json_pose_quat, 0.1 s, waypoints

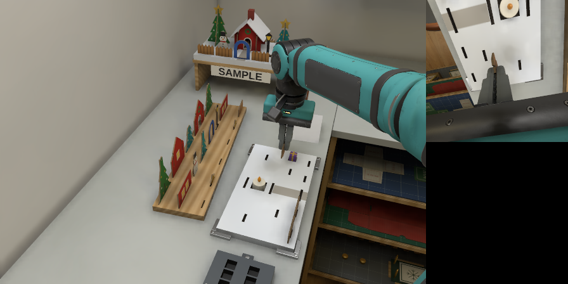R 450 -175 914, 0 0 -100, 86 52 0, 2. Camera -29 444 1497, 62 -51 -60, -64 -77 -1
{"arm": {"position": [0.450, -0.175, 0.914], "rotation": [0.000, -0.491, -0.871, -0.003], "gripper": 0.002}}

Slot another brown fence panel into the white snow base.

{"arm": {"position": [0.390, -0.184, 0.899], "rotation": [0.002, -0.499, -0.867, 0.001], "gripper": 0.000}}
